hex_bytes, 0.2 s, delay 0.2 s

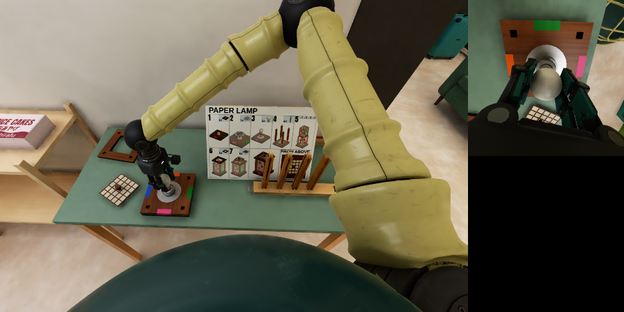R -251 637 390, 0 100 -1, -30 -1 -95, 41. Base. Head -15 52. Camera 746, 0 78 62, 100 0 0

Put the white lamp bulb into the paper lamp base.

7FD80181B800800800AB9800800800800800
